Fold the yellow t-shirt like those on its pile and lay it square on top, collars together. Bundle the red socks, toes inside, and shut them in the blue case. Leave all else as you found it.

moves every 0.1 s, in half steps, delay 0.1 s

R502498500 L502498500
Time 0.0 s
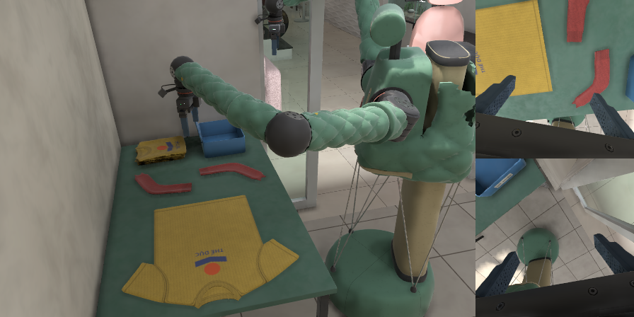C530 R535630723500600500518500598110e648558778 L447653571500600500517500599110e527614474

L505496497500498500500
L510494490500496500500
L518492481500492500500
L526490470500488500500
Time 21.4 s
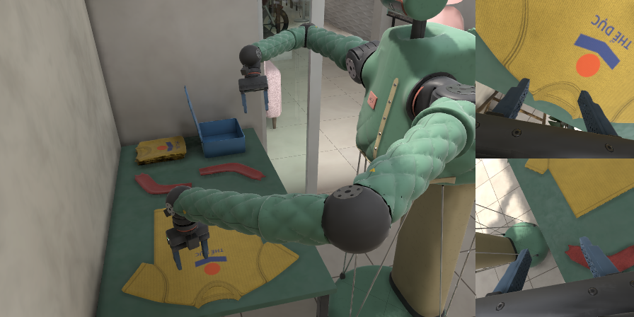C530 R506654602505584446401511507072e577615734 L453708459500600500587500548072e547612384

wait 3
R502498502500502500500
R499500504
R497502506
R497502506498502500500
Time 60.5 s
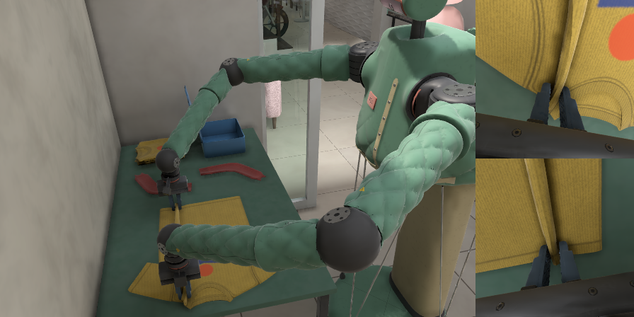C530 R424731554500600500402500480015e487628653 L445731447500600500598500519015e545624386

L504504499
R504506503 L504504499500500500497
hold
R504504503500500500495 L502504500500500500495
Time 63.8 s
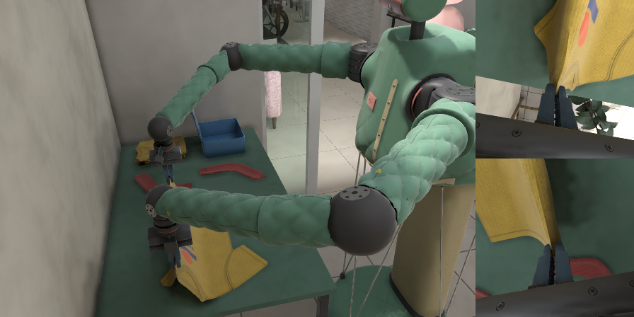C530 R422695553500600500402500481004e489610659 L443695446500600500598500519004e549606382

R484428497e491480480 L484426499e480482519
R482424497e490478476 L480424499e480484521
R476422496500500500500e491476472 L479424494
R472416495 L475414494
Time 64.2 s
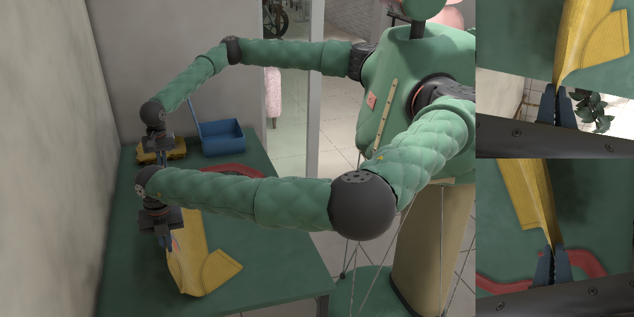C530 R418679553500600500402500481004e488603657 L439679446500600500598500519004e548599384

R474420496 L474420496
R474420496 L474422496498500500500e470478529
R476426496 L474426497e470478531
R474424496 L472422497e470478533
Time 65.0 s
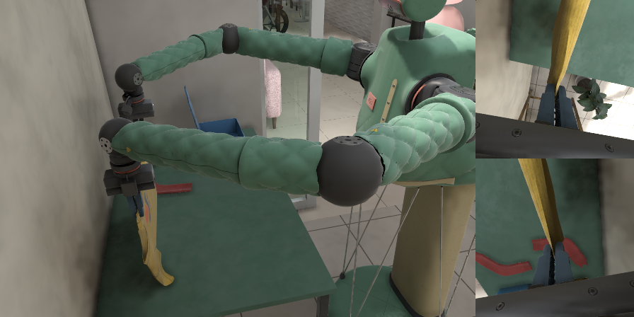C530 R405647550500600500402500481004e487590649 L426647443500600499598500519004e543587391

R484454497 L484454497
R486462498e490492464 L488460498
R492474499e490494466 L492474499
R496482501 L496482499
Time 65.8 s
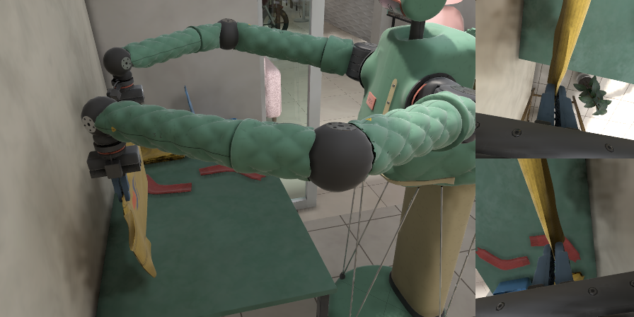C530 R401637549500600500402500481004e486586645 L422637442500600499598500519004e541584394

hold
hold
hold
hold
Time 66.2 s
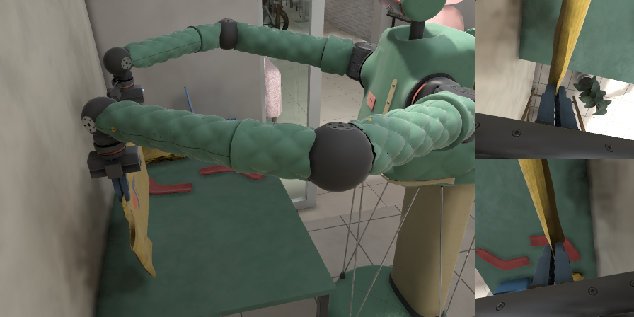C530 R401637549500600500402500481004e486586645 L422637442500600499598500519004e541584394

hold
hold
hold
hold
hold
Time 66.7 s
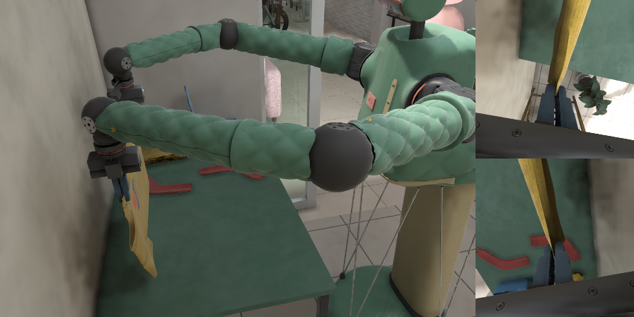C530 R401637549500600500402500481004e486586645 L422637442500600499598500519004e541584394

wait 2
R506500501 L506500501
R510504502 L510502502
R517508505 L518508503
R523514506 L523512506e493514503
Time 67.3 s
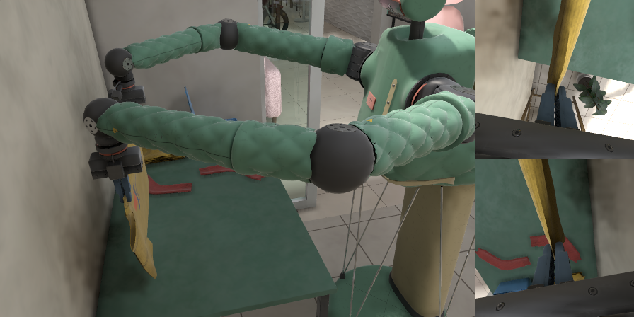C530 R402639550500600500402500481004e487587647 L424639443500600499598500519004e542585393

R528518505 L527518507502498500500e498510500
R532520506 L529520507e498516498
R532522506 L532522506
R532524506 L533522506
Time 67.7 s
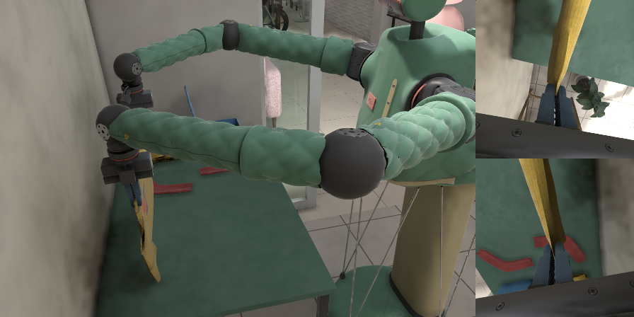C530 R408644551500600500402500481004e488589652 L430644444500600500598500520004e545586389

R533524506 L533524508
R535524508500500502500 L535524508500500502500
R539530509499500504500e503516515 L539528507499500504500
R543534510499500504500e503518515 L543532510499500504500
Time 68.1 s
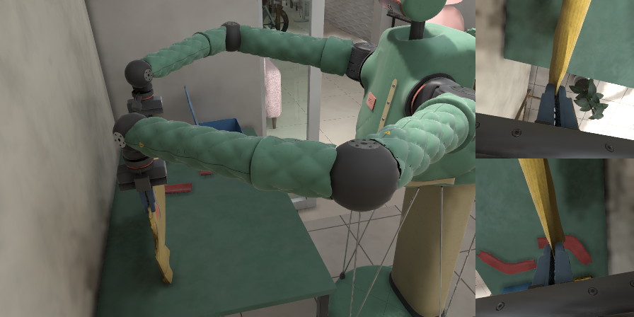C530 R416651552498600500402498481004e490592658 L437650445498600500598502520004e550589384

R545536510499500506500e505520517 L547536510501500504500
R549540509499500506500 L547540510499500506500e515520484
R549542511499500506500 L549542509499500508500e517518483
R551544511497500508500 L553544511499500508500
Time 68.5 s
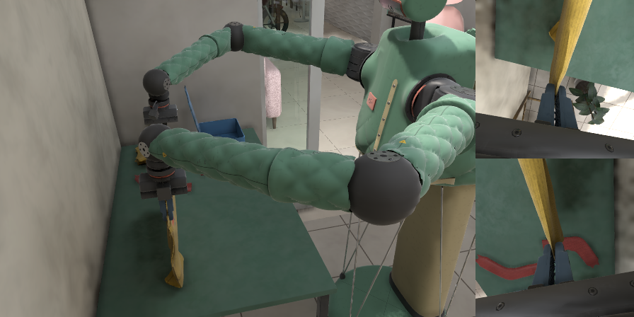C530 R426660554493600499402493481004e493594665 L447660448493600499598507520004e557591378

R553546511496500510500 L555548512499500508500
R555546510498500510500 L553546511498500510500
R555548512499500508500 L553546509498500510500
R555548512498500510500 L555548510498500510500e517522487
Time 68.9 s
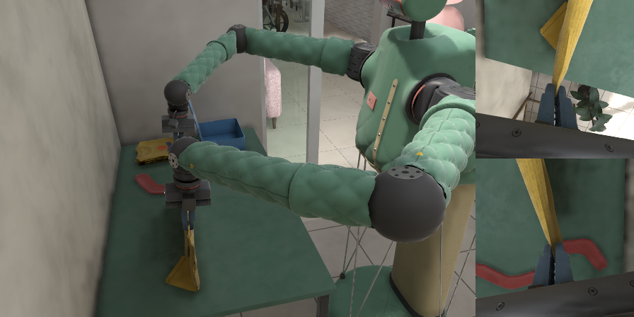C530 R438671557486599497403486481004e497600673 L459671450486599497597514520004e564597372

R553544511498500510500 L553546511498500510500
R553546509498500510500e507524516 L553544511498500510500
R551546511498500510500e506520511 L551544511498500510500
R549544511498500510500 L549544511498500510500
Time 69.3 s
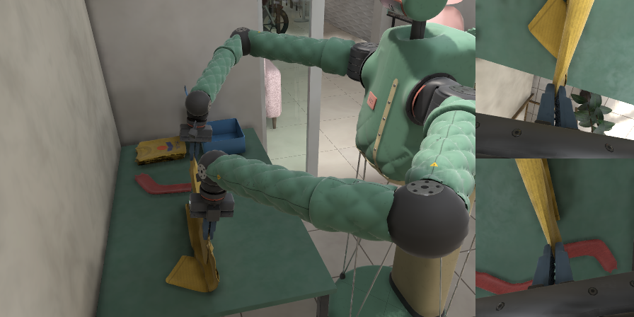C530 R449682559479598496404478481004e500604679 L470681452479598496596522520004e570600368

R547542510498500510500 L549544511498500510500
R547542508498500510500 L547542510498500510500
R549544511498500510500 L549544511498500510500
R549544511498500512500 L549544511498500512500
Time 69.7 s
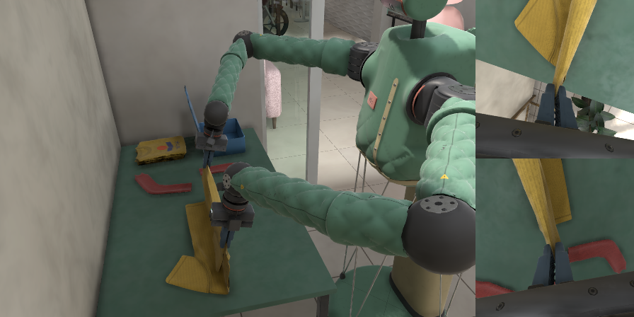C530 R460693561470595494406470482004e503609684 L482693455470595495593530519004e576606364

R547544510496500511500 L549542509496500511500
R549546509496500511500e507528507 L549546509496500511500e509526495
R549546511498500512500 L547544510498500512500
R547542510498500512500 L547542510498500512500
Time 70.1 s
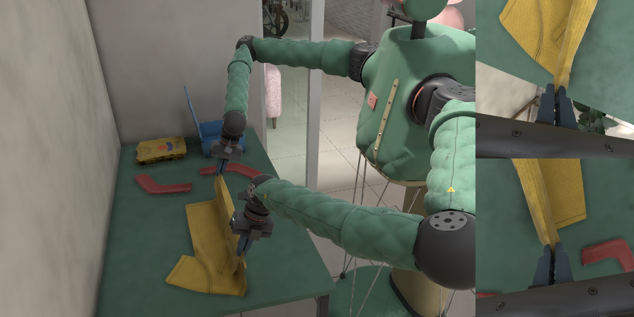C530 R471704563462592492410461482004e506615687 L492703457462592492590539519004e580612362

R545542508498500512500 L547542510498500512500
R543540508498500512500 L545540510498500512500
R541538509498500510500 L541536509498500510500
R539534509498500510500 L539534507498500510500
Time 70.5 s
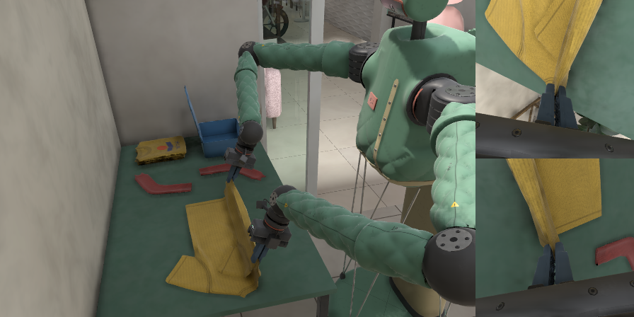C530 R479712565456589491412455483004e508623689 L500711459456589491587545518004e584619361

R537528509498500510500 L537530507498500510500e504522501
R535528508499500508500 L535528506499500508500e502520502
R531524508499500508500 L531524508497500506500
R531522508499500508500 L531522508499500506500
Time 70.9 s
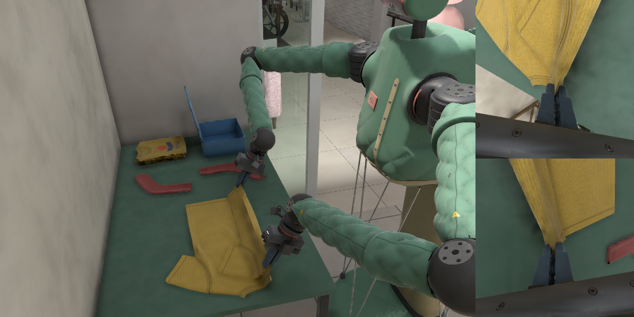C530 R486718566450586490415449483004e510629690 L508718460451586490585550518004e586624360

R533522506499500508500 L531520508499500508500
R532520506499500506500e499518494 L532520506499500508500
R529520507499500506500 L530518505499500506500
R525516506499500506500 L527516507499500506500
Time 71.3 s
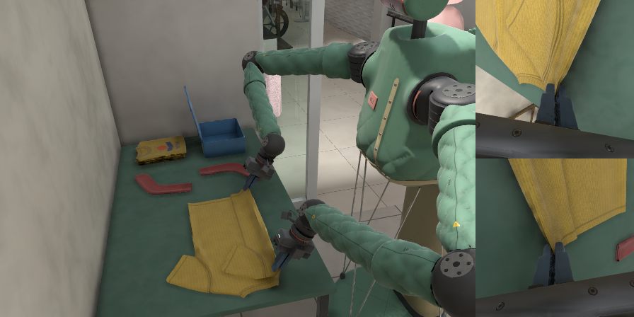C530 R494724568446583489418445484004e511633691 L515724461446584489582555517004e589629360

R525514506499500506500 L525514506
R520510503 L519512505499500504500
R514508502 L514508502
R510504502500500502500 L510504502
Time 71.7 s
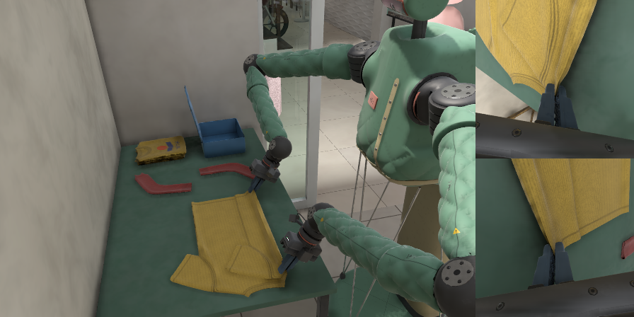C530 R497726568444582489419443484004e512637691 L518726462444582489581557517004e590632360

R506500501 L506500501500500502500
hold
hold
hold
R502498502500500500510 L502496500498500500510
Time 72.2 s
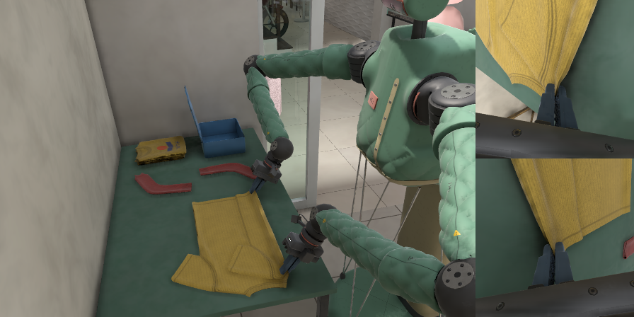C530 R498727568444582489419443484004e512637691 L519727462444582489580557517004e590633360

hold
R504496501500500502500 L504496503
R506496501500500502516 L506496501500502500508
R508496503 L506496501
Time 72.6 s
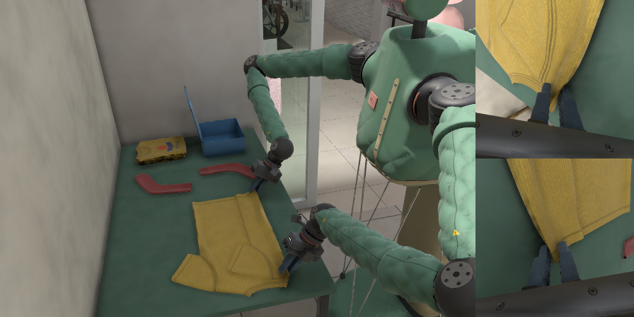C530 R498727568444582489420443484020e512637691 L519726462444582489581557516020e590633360

R508494503 L506496501
R510492502500500498500 L510494502
R514490502 L514492502500500498500
R518488503501500496500 L517488505501500494500e491488503
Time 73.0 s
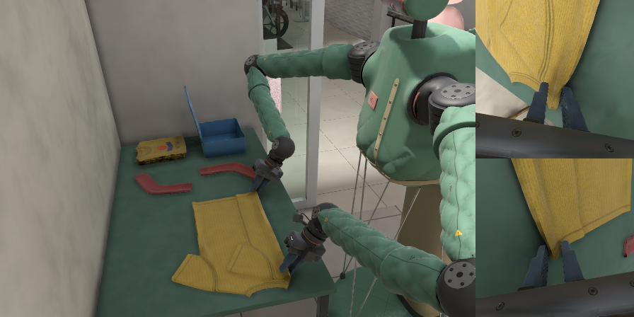C530 R500725569444582489419443484020e513637692 L521725462445583489581556516020e591632359

R520486503501500492503 L519484505501500492500
R516484503502500490500 L517484505502500490500
R514482502502500490506 L512482502502500490505
R506478501502500488500e491472494 L506478501502500488500
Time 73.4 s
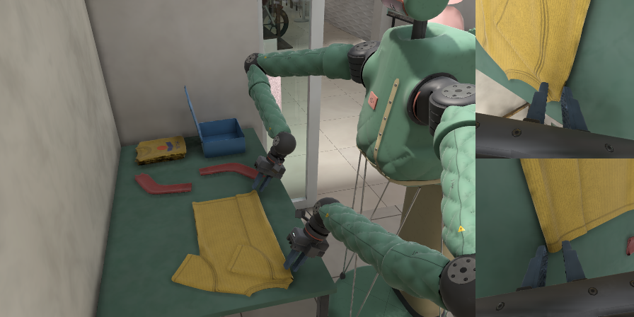C530 R503722570450586490416449483026e513635693 L524722463450586490585551516020e591629359

R498474500502500486503e490468496 L500474502502500486508
R494468499505500485500e490466500 L494466501503500484500
R492462501505500483503 L490462498503500482504
R486458498503500480500 L486460498503500480500
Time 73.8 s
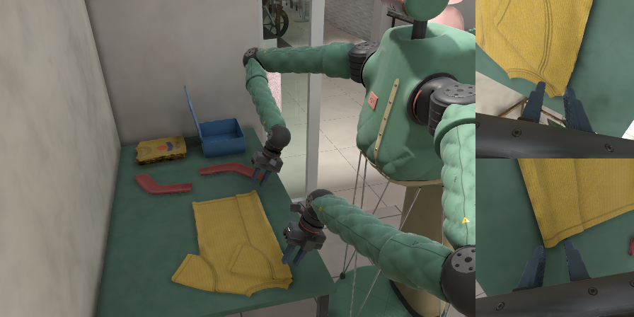C530 R502716569460592493410460482032e511627693 L523716463461592492590540517032e590623358

R484456497503500480503 L486456498503500480503
R484458497503500482500 L484456497503500482500
R482456497503500484500 L482456497503500484500
R478456496502500486500 L476456498502500486500e479466506
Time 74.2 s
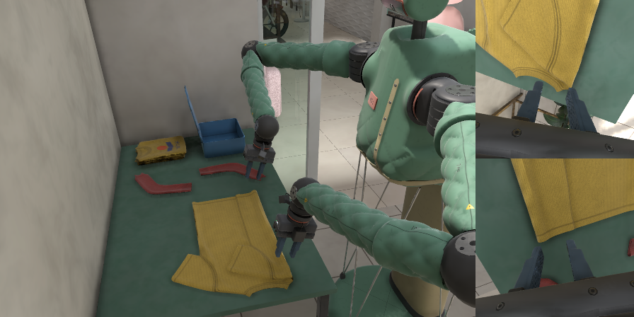C530 R498707568474596495406473481035e510620693 L519707462474596495595527518035e589616359

R470456495502500486504 L468454496502498488504
R461454493502500488500e486466485 L461454493502498488500
R451450489502500488503 L453452492502500486500
R445446488502500488500 L443448492502500486500
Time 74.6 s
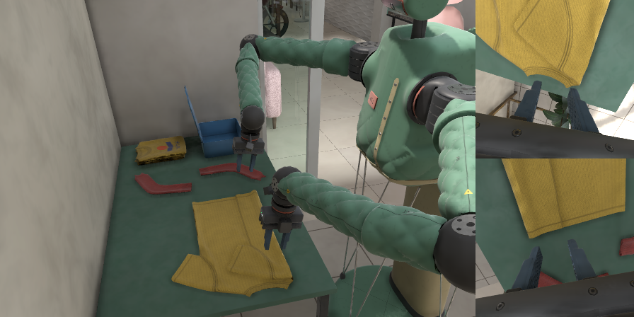C530 R489697567483599497403483481042e508612690 L510697461484599496597517519039e584608360

R441448490502500488500 L439448489502500488504
R437448489502500488500 L437446489502500490500
R437450487502500488504e477474470 L439450491502500490500
R441452488502500490500 L441452492502500490500e460476521
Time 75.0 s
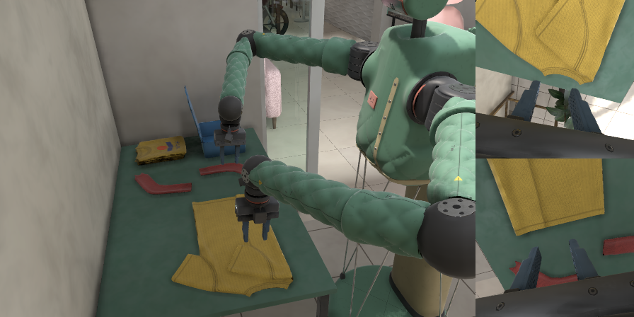C530 R475686564493600498402493481046e505606686 L496686458493600498598508520043e578604364

R445454490503500492500 L445456490502500490505e457472525
R453460492503500494500 L450460493501500494500
R461470493501500494504 L460470495501500494500
R472478495 L472476495501500496500
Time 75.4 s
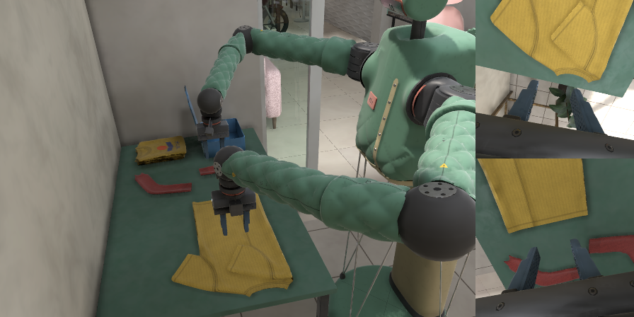C530 R464678562499600500402499480050e502602681 L484678456499600499598501520048e571599367

R483484495500500498500 L482482497
L492490499500500500500
R500496500
hold
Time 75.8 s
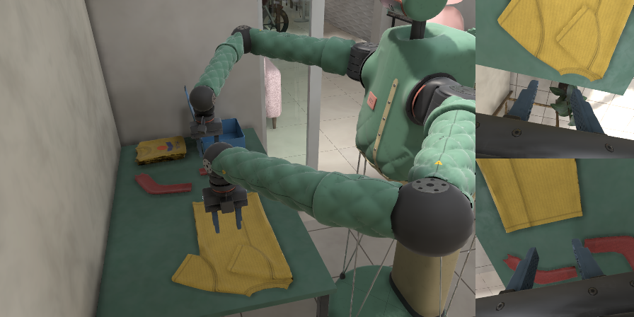C530 R461676561500600500402500480050e501601680 L482676456500600500598500519048e570598368

hold
R500502502500500500497 L497504504
R496508499500500500495 L489510504
R492516499 L479516506
R488524498500500500497 L470524509500500500497
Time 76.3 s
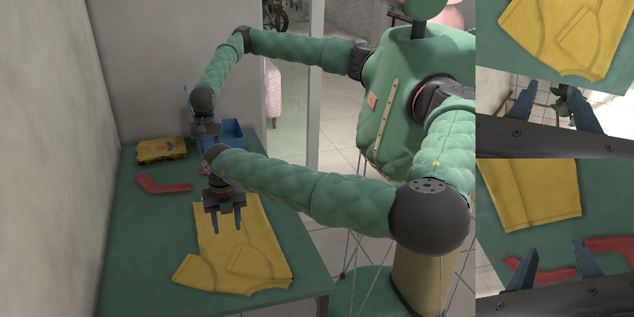C530 R460678561500600500402500480045e500602679 L479678457500600500598500520048e568599369

R484534497 L463534514
R482540497500500500497 L455540514e447518533
R480544497 L449542515
R478548496 L446546517500500502497
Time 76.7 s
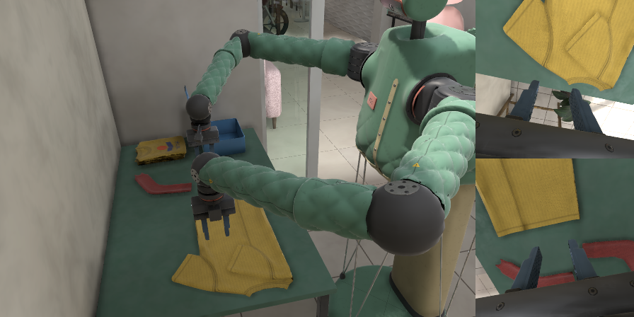C530 R456686560500600500402500480040e498607676 L470686459501600500598499520045e558602375

R479550494e481526470 L444552519
R477552494500500502495e481528470 L442554516
R477554494 L442556516
R478558496 L446556517500500500497
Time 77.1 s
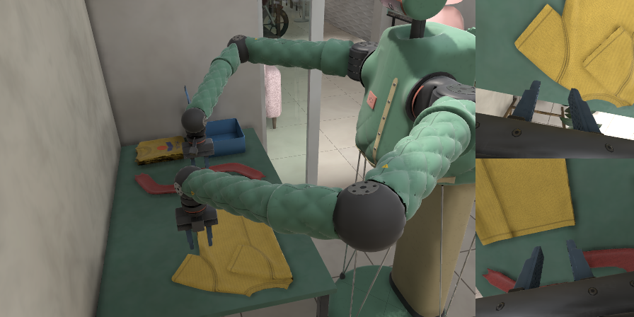C530 R450698559500600500402500480035e496613672 L457699463500600500598500520042e547609384

R478552496e483528471 L449550515e448536552
R483550495500500500495e483528469 L453552514500500502500e451536550
R485548495e485530471 L459548511e460538544
R489544496e488532474 L470546509500500502497e465538538
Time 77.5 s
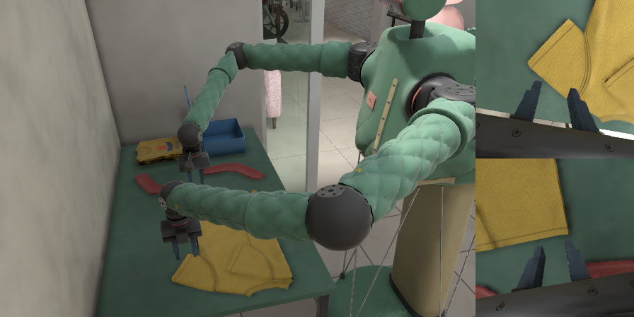C530 R445711558500600500402500480030e493618668 L445711466501600500598499519039e539616392

R492540497e490526478 L479540506
R496534497 L487534504
R498528500 L496530501
R502526498500500500497 L500526500
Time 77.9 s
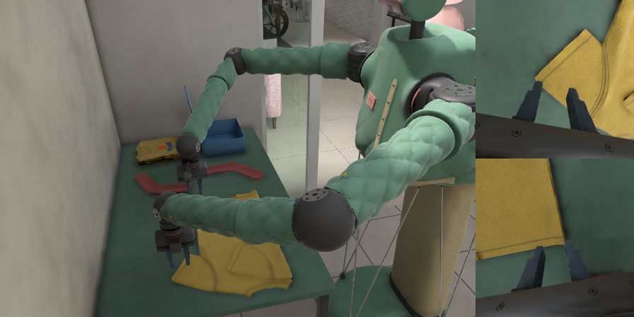C530 R443720557500600500402500480030e493622666 L440721468500600500598500519036e536621396

R502526498500500500497 L502526500
R502526498 L504526499
R502522500 L502522498
R502518500 L502518500
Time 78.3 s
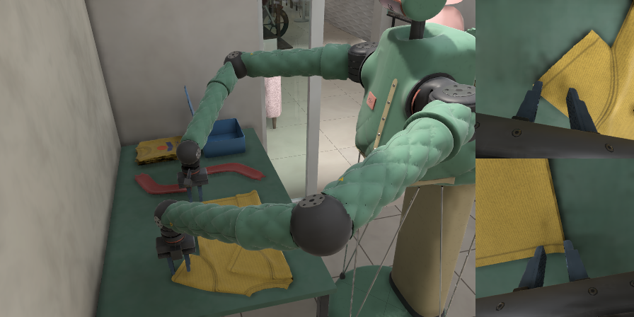C530 R443727557500600500402500480027e492625665 L441727467500600500598500519036e535624397

R502512500 L502512500
R502506500 L502508500e487514518
R502502500 Le489506514
hold
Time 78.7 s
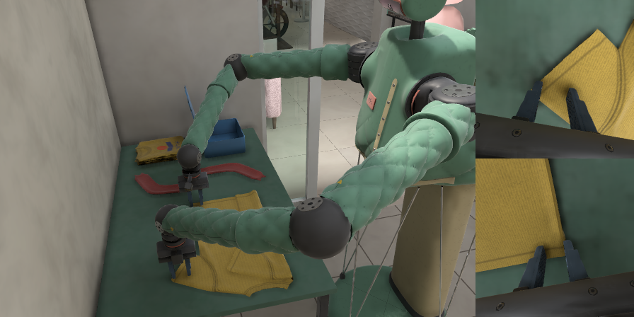C530 R443730557500600500402500480027e492627664 L440730468500600500598500519036e535625397

hold
hold
L502498498
hold
R502496498 L502498498
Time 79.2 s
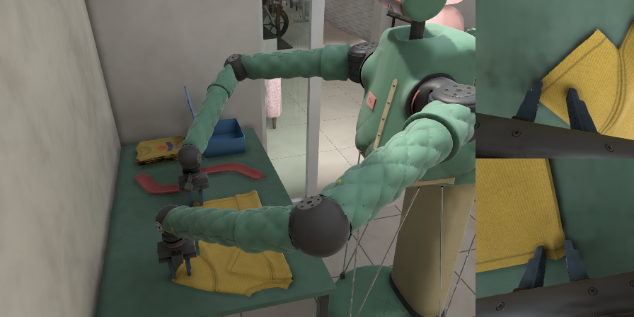C530 R443730557500600500402500480027e492627664 L440730467500600500598500519036e535625397

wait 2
L504498499
hold
L502498498
R502498498
R502500498 L502500500
R502502498 L502502500
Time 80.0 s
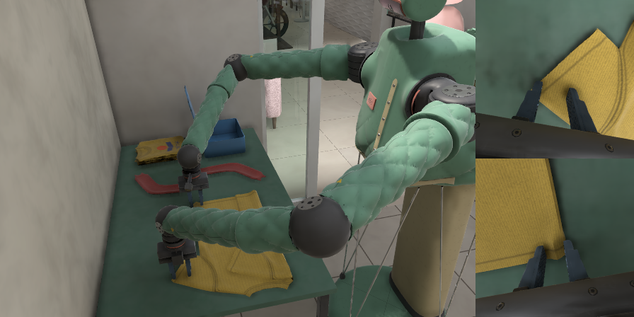C530 R443730557500600500402500480027e492627664 L440730467500600500598500519036e535625397

R502504500 L502504498
R502504500
R502504500
hold
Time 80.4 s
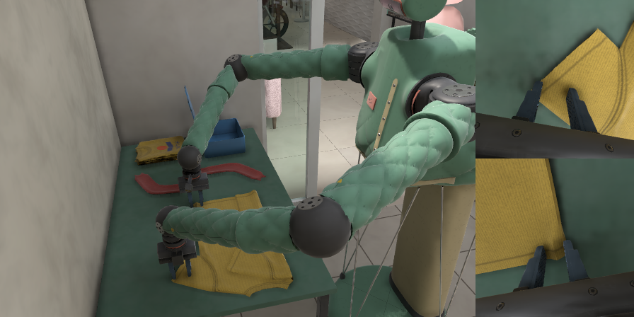C530 R443731557500600500402500480027e492627664 L440731467500600500598500519036e535625397

hold
R502504500500500502496 L502504500500500500493
R504504501 L504504501
R504504501500500500493 L506504499500500500490
R506504501 L508504499500500500493
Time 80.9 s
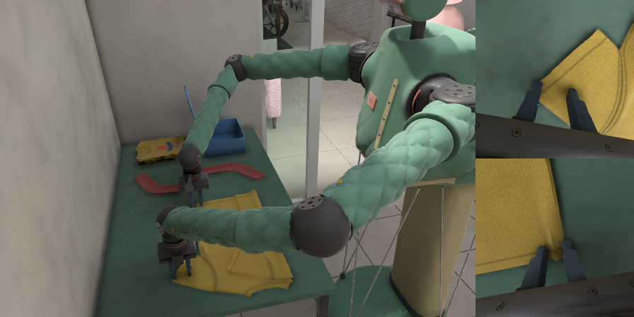C530 R443731557500600500402500480019e492628664 L441731467500600500598500519027e535625397

R508504501500500500495 L510504502500500500490
R510504502 L512502502
R510504502500500500496 L512504500500500498495
R512502502 L512504500
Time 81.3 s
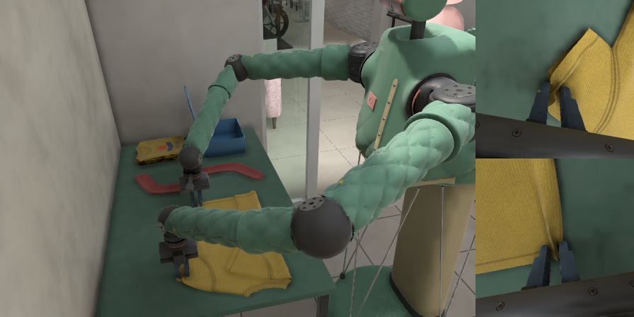C530 R444731557500600500402500480010e492628665 L442731468500600500598500519012e535625396

R510504502500500500495 L512502500500500500494
R510504502500500500495 L512502500500500500494
L510504500
R506504501 L508504499
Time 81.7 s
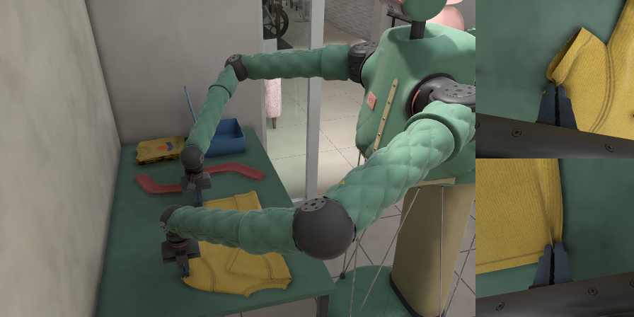C530 R446731557500600500402500480003e493628665 L444730468500600500598500519003e536625396

R506504501 L508504499
hold
hold
hold
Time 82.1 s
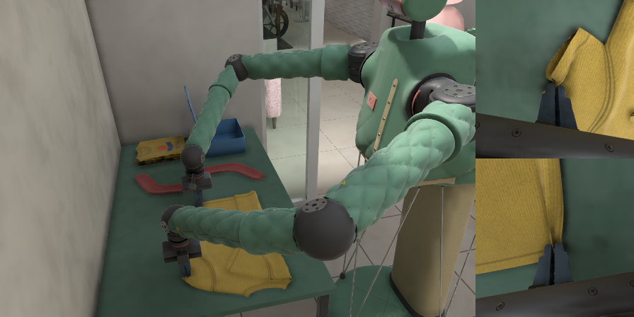C530 R446731557500600500402500480003e493628666 L444731468500600500598500519003e536625395

R504496503 L504490499
R506490503 L504476499
R504486501500500502500 L506468499
R504484501 L508466499500500502500
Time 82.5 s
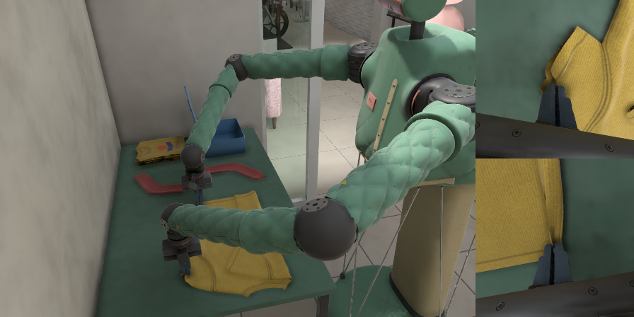C530 R446729558500600500402500480003e493627666 L445727468500600500598500519003e537624394

R506484501499500504500 L510464502
R508484499499500504500 L514464502499500504500
R508484499499500506500 L518464503499500506500e500486498
R508486501499500506500 L520466501499500506500e503484496
